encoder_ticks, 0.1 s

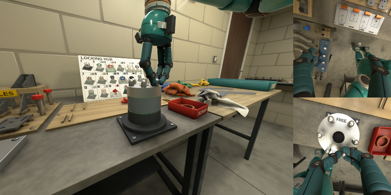R joints 100 90 -63 131 108 -91 151, 366 -253 999, 0 0 -100, 7 -100 0, 1, tips 0 -9 146, 12 8 146, -12 10 146. L joints 27 135 19 85 -44 113 -72, 339 403 1263, 0 0 -100, 0 -100 0, 126, tips 0 75 145, 12 -74 147, -12 -74 147. Torso joints 435. Base. Head -40 15. Camera 175 -60 1020, 74 -62 -26, -64 -77 0
3183,3069,1335,3533,3272,1010,3770,1,0,-9,146,12,8,146,-12,10,146,2356,3584,2262,3016,1547,3337,1228,126,0,75,145,12,-74,147,-12,-74,147,435,0,0,2048,1593,2219

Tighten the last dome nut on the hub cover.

3182,3072,1336,3532,3272,1010,3770,2,0,-10,146,12,10,146,-12,12,146,2356,3585,2262,3016,1547,3337,1228,126,0,75,145,12,-74,147,-12,-74,147,435,0,0,2048,1594,2219
